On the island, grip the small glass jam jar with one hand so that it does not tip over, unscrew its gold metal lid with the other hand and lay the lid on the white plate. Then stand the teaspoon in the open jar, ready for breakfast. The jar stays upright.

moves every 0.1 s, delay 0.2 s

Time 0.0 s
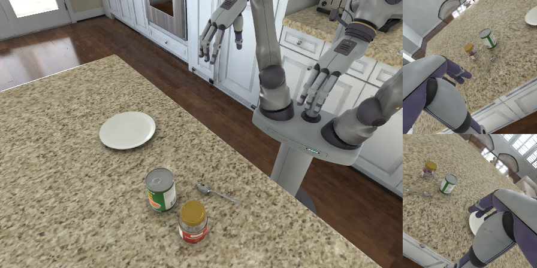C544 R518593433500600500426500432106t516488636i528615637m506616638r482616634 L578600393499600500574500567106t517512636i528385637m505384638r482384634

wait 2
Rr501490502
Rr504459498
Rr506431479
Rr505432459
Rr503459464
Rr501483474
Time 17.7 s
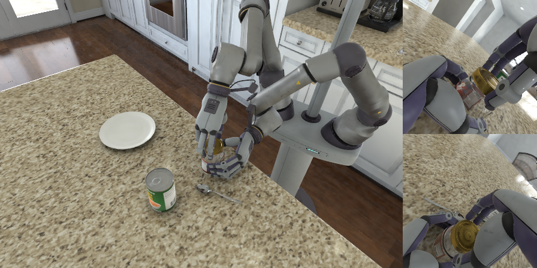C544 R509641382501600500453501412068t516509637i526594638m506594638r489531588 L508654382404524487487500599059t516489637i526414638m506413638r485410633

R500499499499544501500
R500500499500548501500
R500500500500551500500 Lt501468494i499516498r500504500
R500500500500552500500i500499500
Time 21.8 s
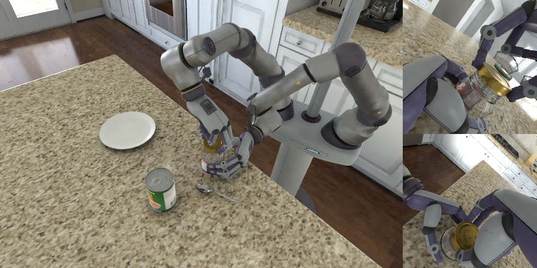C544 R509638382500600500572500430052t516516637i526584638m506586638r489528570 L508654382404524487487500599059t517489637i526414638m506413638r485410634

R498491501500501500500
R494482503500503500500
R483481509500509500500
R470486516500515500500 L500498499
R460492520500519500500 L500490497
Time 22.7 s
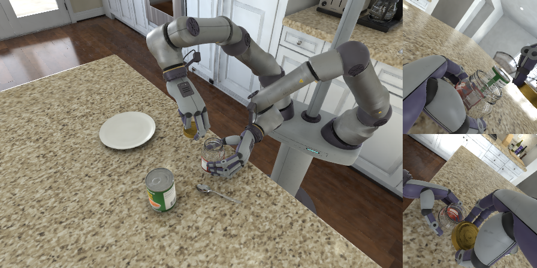C544 R492630390500600500548500412052t516516637i526584638m505586638r489528570 L508650380404524488488500599059t516489637i526414638m505413638r485409634

R452515523500523501500 L499490443500506499500
R453517523500523501500 L494494442500506500500
R454517523500523501500 L489497443500505501500
R453519524500523500500 L482503445499503500500
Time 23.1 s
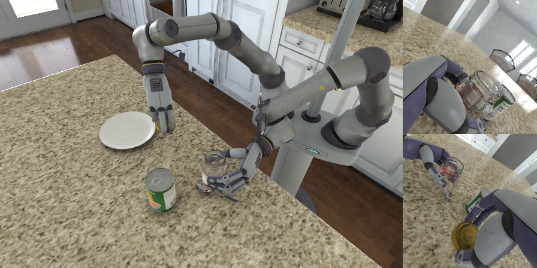C544 R470636400501600500515500401052t516516637i526584638m506586638r489528570 L509644359403525496496499600059t516489637i526414638m506413638r485409634

R455519525500523500500 L478508451499502500500
R456521526500523501500 L479511461500502500500
R459521526500522501500 L485512472
R464521524500519501500 L490513484500501501500
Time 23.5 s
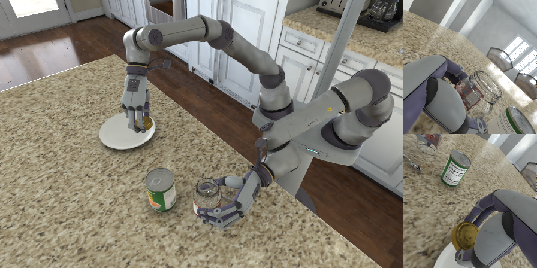C544 R450644410501600500480500402052t516516637i526584638m505586638r489528570 L502645336403525502502500600059t516489637i526414638m506413638r485409634

R471522519500516501500 L494516491t502476497i500512498m500509498r499503500
R483524511500509501500 L497515497t500492500i500504500m500503500r500501500
R493526504501503501500t502524496i499488499m500488497 L499512499t500501500i500499500m500499500r500499500
R499522500t501508499i500496499m500496499 L500507500t500501500m500499500r500499500
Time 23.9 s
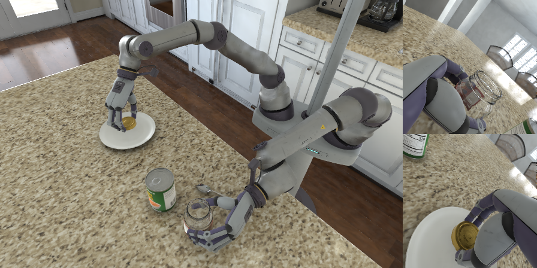C544 R434653420501600499453500412052t516516637i526584638m505586638r489528570 L498651328403524504504500600059t516489637i526414638m505413638r485409634

R500515499t500499500i500501500m500501500 L500503500t500501500i500498500m500498500r500498500
R500507500500500500500t500499500i500501500m500501500 Lt500501500i500498500m500497500r500497500
Rt500499500i500502500m500502500 Lt500504500i501493500m500494500r499494500
Rt500499500i500502500m500503500 Lt500508500i501488500m500489500r499490500
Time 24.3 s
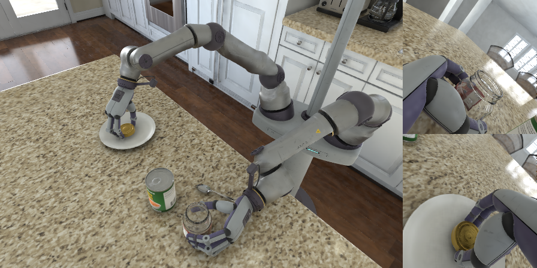C544 R432662421500600500450500413055t516515637i526586638m506587638r489528570 L497654327403524504504500600064t516492637i526412638m506411638r485408634

R501501500500500500500t500495500i501505500m500506500r500500503 Lt500512500i501485500m500486500r499487500
Rt500492500i501508500m500511500r500501509 Lt500513500i502484500m500484500r499487500
R500499499t500494500m500511500r500501512 Lt500509500r499490500
R500493499t500498500m500509500r500502512
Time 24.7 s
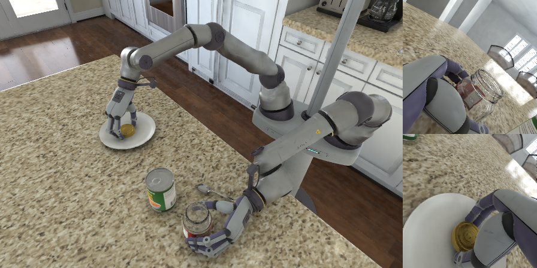C544 R432662421500600500450500413060t516512637i526589638m506589638r489528571 L498655327403524504504500600084t516500637i527400638m506400638r484398634

R500484500m500501500r500502508 L501499500i500498500r500498500
R500476501m500497500r500501505 L509498500
R500473500m500496500r500501503 L519495499
R500476500m500497500 L529489497
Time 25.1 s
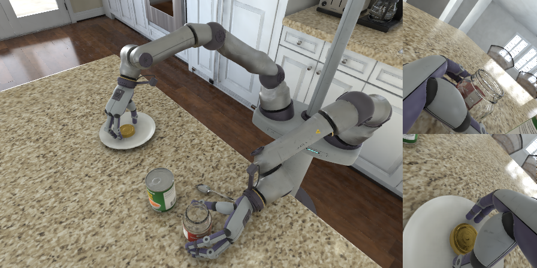C544 R432659421500600500450500413074t516507637i527595638m505600638r489530585 L498654327403524504504500600103t516509637i528389638m505389638r483388634

R500484500 L534482497
R500492500 L533476498
L528473498
L519478499
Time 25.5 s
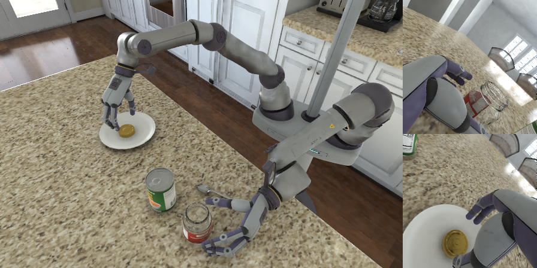C544 R432649421500600500450500413072t516507637i527595638m506596638r489531588 L509650327403524504504500600104t516509637i528388638m506389638r483388634

L512484499
L506492500
hold
hold
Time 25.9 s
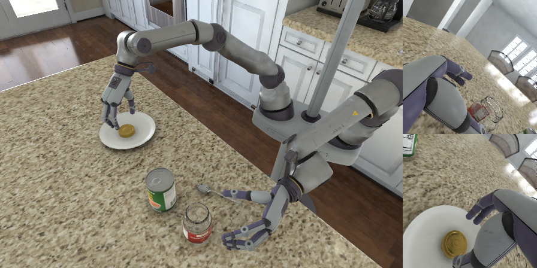C544 R432649421500600500450500413072t516507637i527595638m505596638r489531588 L518640327403524504504500600104t516509637i528388638m505389638r483388634

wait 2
Lt500501500i500499500m500514500r501507501
Lt500502499i500498499m500543492r503536498
Lt500503499m500564472r505564481
Lm500555465r505566461
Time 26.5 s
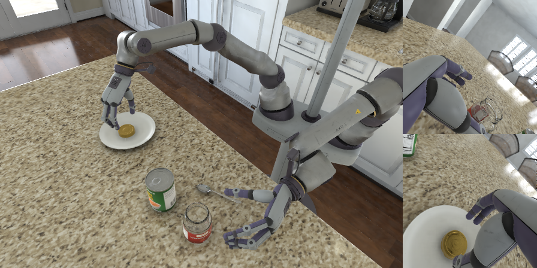C544 R432649421500600500450500413072t516507637i527595638m506596638r489531588 L519640327403524504504500600103t516509637i528388638m506392638r483389634

Li500499500r503542463
hold
Lm500505492r500505490
Lm500503495r500503492
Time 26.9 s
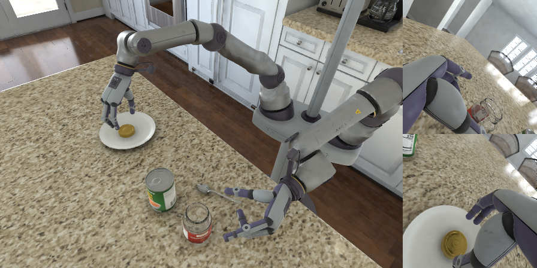C544 R432649421500600500450500413072t516507637i527595638m506596638r489531588 L519640327403524504504500600072t516512636i528386638m506459606r489463602

L500502500500501498500t500490501i499505501
L501505501500504495500t500485501i499511501
L502509503500508490500t501486500i499513500
L503513506499512486500t500490499i499510499
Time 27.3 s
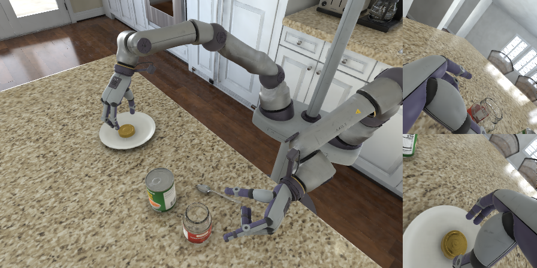C544 R432649421500600500450500413072t516507637i527595638m505596638r489531588 L519640327403525505505500600068t516510636i528387638m506464599r489469590

L503517508499514482500t501491495i499510498
L504519508498514479500t501487486i499512487
L504518511498513478500t500487481i499514478
L504517511497510478500t500490484i500512479
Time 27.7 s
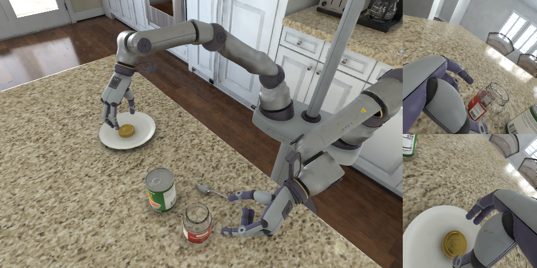C544 R432649421500600500450500413072t516507637i527595638m506596638r489531588 L520646330412543519520497598043t517492635i527402638m505464599r489469589

L503515512495508478500t499491490i499511488
L503513513493506477500t500491495i499511496
L502509515492505476500t500491497i499510499
L502505516491504477500t500496498i499506499
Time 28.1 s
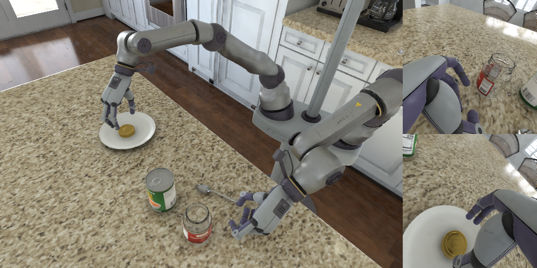C544 R432649421500600500450500413072t516507637i527595638m505596638r489531588 L522655335435570530534492594019t517477616i526419615m505464599r489469589

L501501517489503477500t500498499i500504500
L501497519487502478500t500498500
L500495520486501479500t500501500i500501499r500501499
L500495519486500481500t500497499i499505498m500501496r500501496
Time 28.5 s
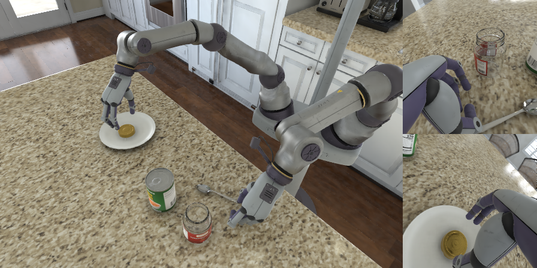C544 R432649421500600500450500413072t516507637i527595638m506596638r489531588 L524659342466591523537490593007t517470613i525429614m505464599r489469589

L499496516488500484500t500501500i500501500m500500499r500501500
L499497512491500489500t500498499i500502499m500500499r500500499
L499499508495500493500t500500501i500497501m500499502r500499502
Lt500499500
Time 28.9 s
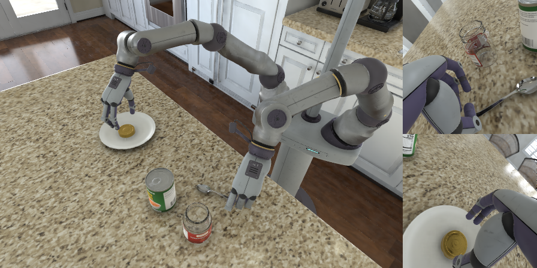C544 R432649421500600500450500413072t516507637i527595638m506596638r489531588 L526657349494600505535498594003t517468612i525433613m505464596r489470586

hold
hold
L500508501
L501516501
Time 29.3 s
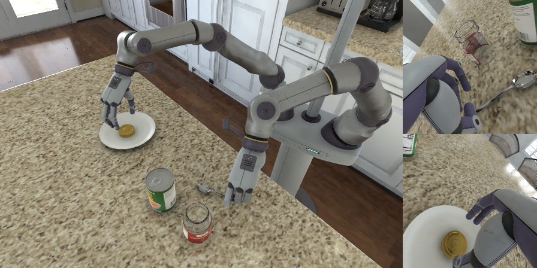C544 R432649421500600500450500413072t516507637i527595638m505596638r489531588 L526657351500600500535500594004t517467613i525430614m506463598r489469588

L501520501
L500519501
L500516501
L500513500
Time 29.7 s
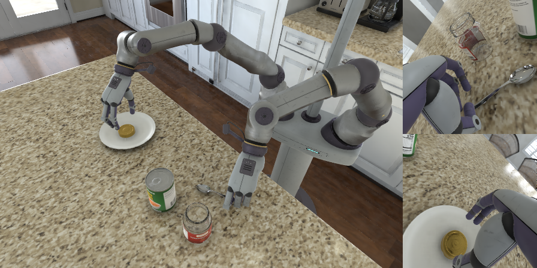C544 R432649421500600500450500413072t516507637i527595638m506596638r489531588 L526662351500600500535500594004t517467613i525430614m505463598r489469588

L500511500
L500509500
L500505500
hold
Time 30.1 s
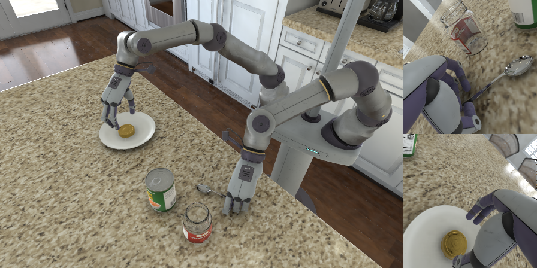C544 R432649421500600500450500413072t516507637i527595638m506596638r489531588 L526668351500600500535500594004t517467613i525430614m505463598r489469588

Lt500497500i500502501
Lt500495500i500504501
hold
Li500504501
Li500504501
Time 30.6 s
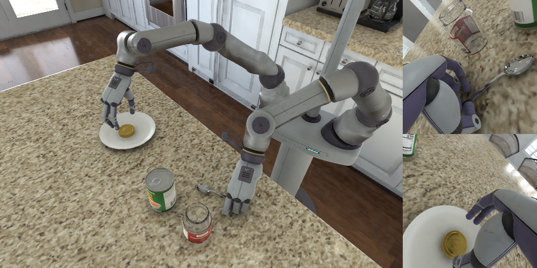C544 R432649421500600500450500413072t516507637i527595638m506596638r489531588 L526669351500600500535500594001t517465613i525432613m505463598r489469588

Lt500499500i500504501
Lt500498500i500504501
Lt500497500i500504501
Lt500496500i500504501
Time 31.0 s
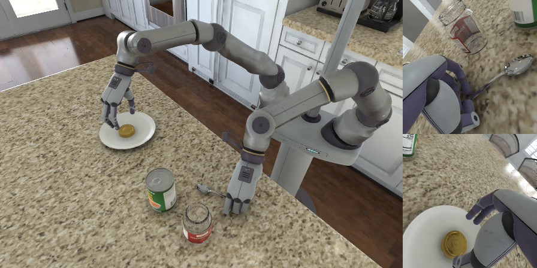C544 R432649421500600500450500413072t516507637i527595638m505596638r489531588 L526669351500600500535500594000t517462612i524438613m505463598r489469588

Lt500501500i500499501
Lt501499498i500501499m500501498r500501498
Lt501498498m500502495r500502495
Lt500497499i500502499m500502495
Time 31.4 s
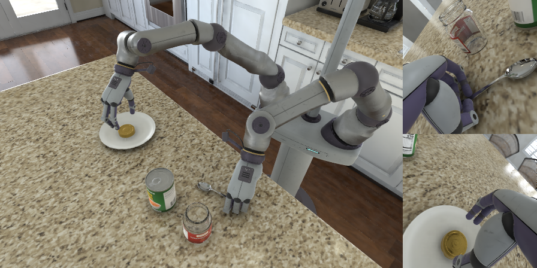C544 R432649421500600500450500413072t516507637i527595638m506596638r489531588 L526669351500600500535500594000t517460613i524441614m505463598r489469588

Lm500502495r500501495
Lm500502495r500501496
Lr500500496
Li500503499m500501496r500500496
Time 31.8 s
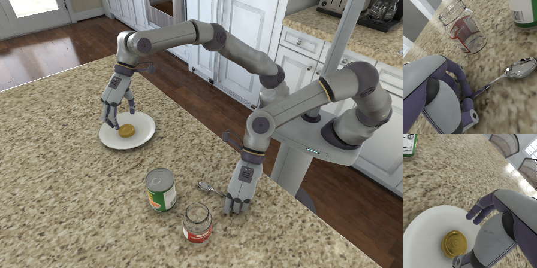C544 R432649421500600500450500413072t516507637i527595638m506596638r489531588 L526669351500600500535500594000t517460613i524441613m506465593r489471583

Lt500497498i500504498m500501496r500500496
L500501500m500501496r500501496
L500500500t500496498m500501496r500501496
L500499500t500495497i499506497m500500496r500500496
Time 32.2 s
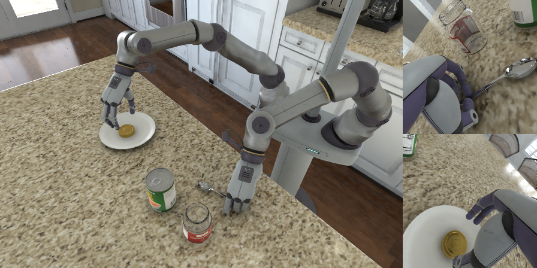C544 R432649421500600500450500413072t516507637i527595638m505596638r489531588 L526669351500600500535500594000t517459613i524441613m506467588r489471578

Lt500494497m500500496r500500496
L500498500
L500497500m500500497r500500498
L500497500
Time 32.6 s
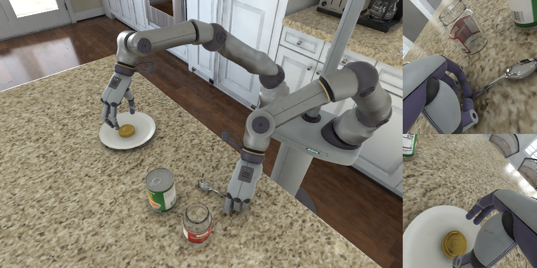C544 R432649421500600500450500413072t516507637i527595638m506596638r489531588 L526669351500600500535499594000t517459613i524441614m506468583r489472573

L500497500
L500495500
L500494500
L500491500
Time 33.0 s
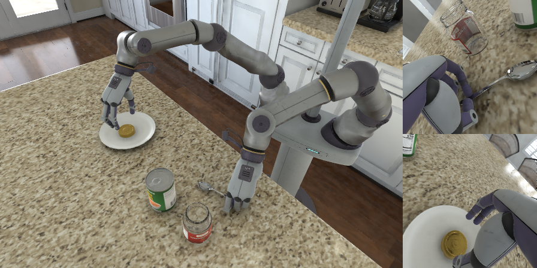C544 R432649421500600500450500413072t516507637i527595638m505596638r489531588 L526668351500600501535499594000t517459613i524441614m506468580r489472571

L500488500
L500482500
L500478500
L500485501
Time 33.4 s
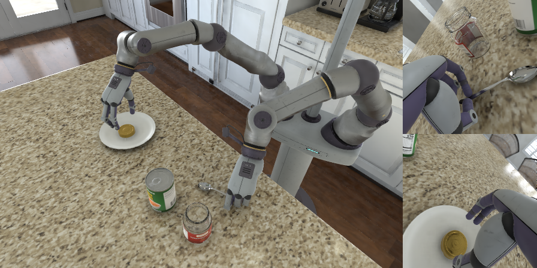C544 R432649421500600500450500413072t516507637i527595638m506596638r489531588 L526664351500600501535499594000t517459613i524441614m506468580r489472571

L500495500
hold
hold
L501495497498503500500
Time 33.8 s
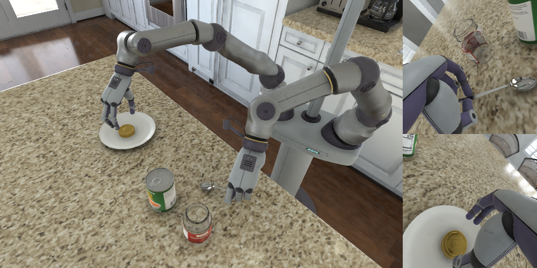C544 R432649421500600500450500413072t516507637i527595638m506596638r489531588 L526657351500600500535500594000t517459613i524441614m506468580r489472571

L501488494496507500500
L501480491493511501500
L501475488490514500500
L500471487488516499500
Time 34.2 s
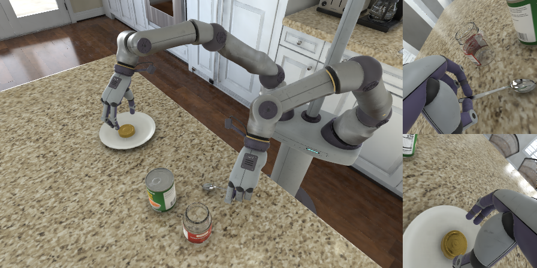C544 R432649421500600500450500413072t516507637i527595638m505596638r489531588 L526655350500600497540502592000t517459613i524441614m506468580r489472571

L498470487487516498500
L496470488486516498500
L494470489484516497500
L493471490484515496500
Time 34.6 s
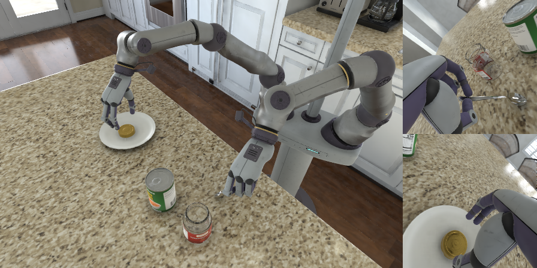C544 R432649421500600500450500413072t516507637i527595638m506596638r489531588 L526643344500598480559516579000t516459613i524441614m505468580r489472571

L491471491484514496500t501496498i500504498m500500499
L490471491483513496500
L489472492483513495500
L489473492483513495500t501496498i500504498
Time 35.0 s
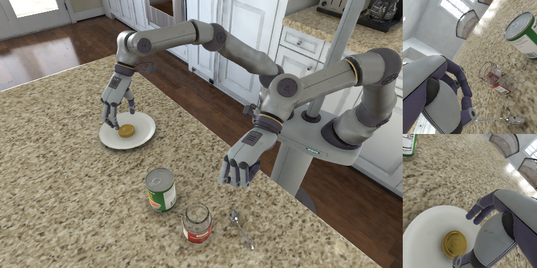C544 R432649421500600500450500413072t516507637i527595638m505596638r489531588 L523630338499591458577528558000t517456611i523445612m505468580r489472571

L487473493483514495500
L487474493482513495500
L486476493482512495500t501497499i500503499m500501498r500501498
L485480493483512495500t500501501i500499501m500501499
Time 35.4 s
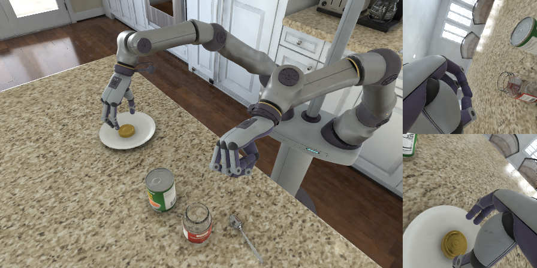C544 R432649421500600500450500413072t516507637i527595638m505596638r489531588 L518617334496577437589532533000t517455611i523445612m506468579r489472571

L490488496489508497500t500501500m500500503r500500501
L496497499496502499500m500499507r500499505
Lm500499508r500499506
Lt501498499i500502499m500499506r500499506
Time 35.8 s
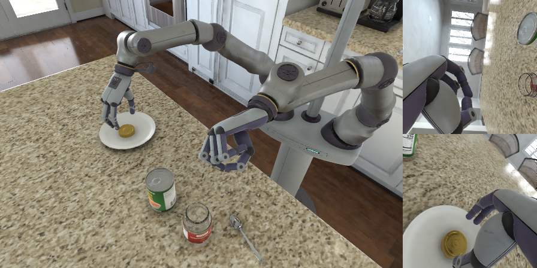C544 R432649421500600500450500413072t516507637i527595638m505596638r489531588 L513608331490562422595530512000t517457612i524444613m506469579r489472570

Lt501495498i499505497m500500502r500500502
L501502499501500500500m500500499
L505509495504498499500t501500501i500498499m500499503r500500503
L510518490508496498500t501507501i501489501m500497509r500499509
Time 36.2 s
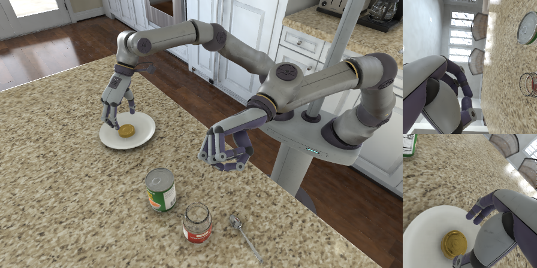C544 R432649421500600500450500413072t516507637i527595638m506596638r489531588 L512608331490561421595530512000t517456612i523445613m505467587r489471577

L515529485512494498500t500511501i501486501m500496510r500498510
L520537481516492497500t500509501i501488501m500497509r500498508
L523545478519490496500t500506502
L523549478520489496500t500503500
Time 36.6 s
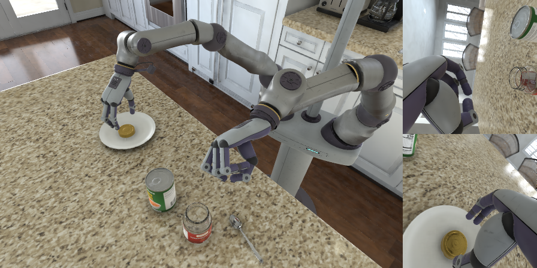C544 R432649421500600500450500413072t516507637i527595638m506596638r489531588 L517616327495570428594527520000t517462613i524436614m506465594r489471584

L523552479520489496500
L523550481520490496500
L521546483518491496500
L517538487515493497500
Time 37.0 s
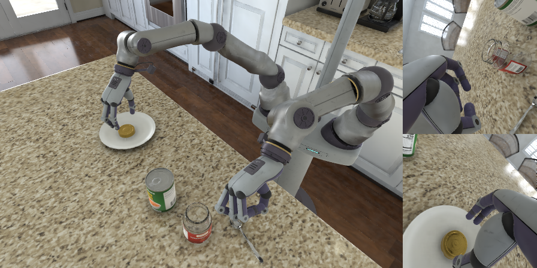C544 R432649421500600500450500413072t516507637i527595638m506596638r489531588 L527638319508587452591514540005t517468613i525430614m505464598r489469588

L512527491511495498500
L508517494507497499500
L504508498
hold
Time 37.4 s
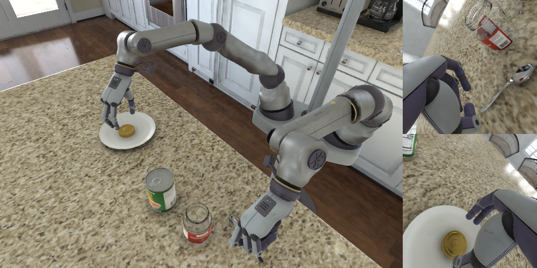C544 R432649421500600500450500413072t516507637i527595638m505596638r489531588 L535655314515596474586500551005t517468613i525430614m505463598r489469588

L500500500
hold
L500501500501500500500
L500504499504499502500
L500508498507499504500
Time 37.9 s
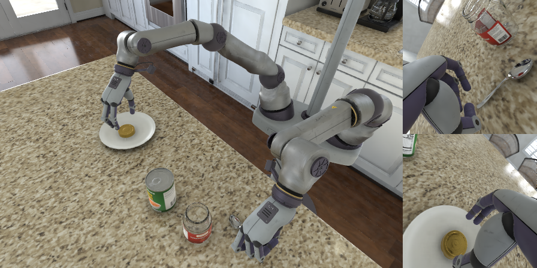C544 R432649421500600500450500413072t516507637i527595638m505596638r489531588 L537657313516596477585499552005t517468613i525430614m505463598r489469588

L500513497510500506500
L500514497512500507500
L500513497511500506500
L500512498508500504500
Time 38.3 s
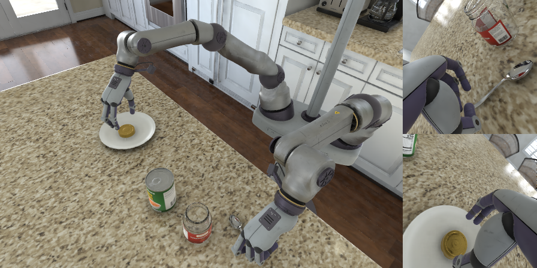C544 R432649421500600500450500413072t516507637i527595638m505596638r489531588 L536660313510599486585499552005t517468613i525430614m505463598r489469588

L500511499505500503500
L500512499503500502500
L500511500502500501500
L500509501502500501500
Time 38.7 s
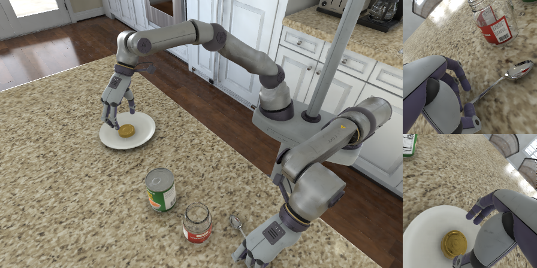C544 R432649421500600500450500413072t516507637i527595638m506596638r489531588 L536666313503600499585498552005t517468613i525430614m506463598r489469588

hold
Li500500501
Lt500499500
Lt500495500i500504501
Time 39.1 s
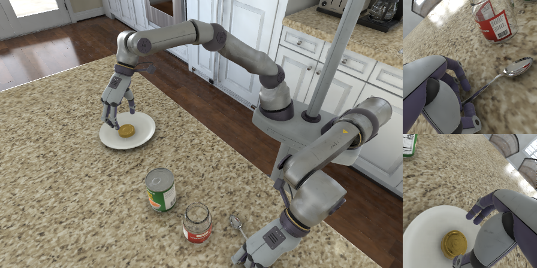C544 R432649421500600500450500413072t516507637i527595638m506596638r489531588 L536669313501600501585499552005t517468613i525430613m506463598r489469588

hold
Li500504501
Lt500498500i499504501
hold
Lt500498500i499504501
